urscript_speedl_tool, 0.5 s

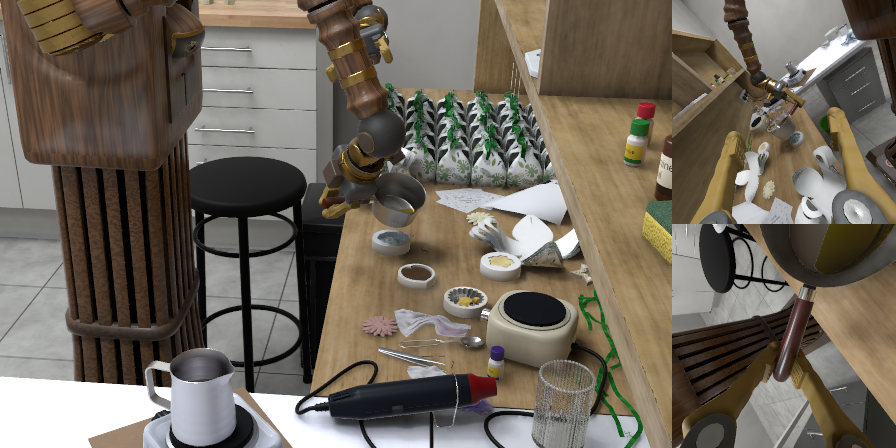R -4 599 1302, -35 79 50, 28 60 -75, 6. L 47 445 1613, -14 16 -98, -90 38 19, 100. Camera 704, 0 44 90, 100 -1 0

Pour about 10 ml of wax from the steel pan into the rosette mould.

speedl(in_tool([-0.005, -0.020, 0.057, 0.47, -0.14, -0.17]), a=5) # right
rq_move(255) # right
speedl(in_tool([0.000, 0.000, 0.000, 0.00, 0.00, 0.00]), a=5) # left
rq_move(0) # left
